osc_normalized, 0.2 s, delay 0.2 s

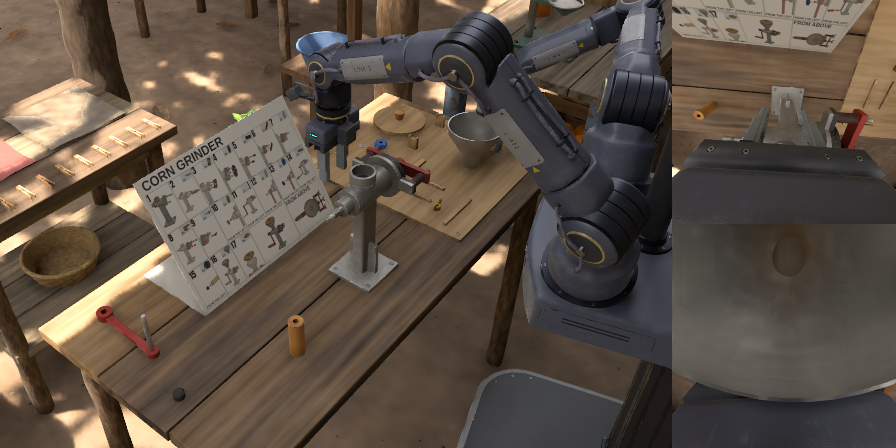R 353 -442 822, 0 0 -100, 97 -25 0, 14. L 567 106 1044, 0 0 -100, -25 -97 0, 43. Base. Camera 94 1148 1856, 32 -70 -64, -91 -41 -1

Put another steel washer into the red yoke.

[0.005, -0.007, 0.222, 0.000, 0.000, 0.000, 1.00, 0.000, 0.000, 0.000, 0.000, 0.000, 0.000, 0.21, 0.000, 0.000, 0.000]
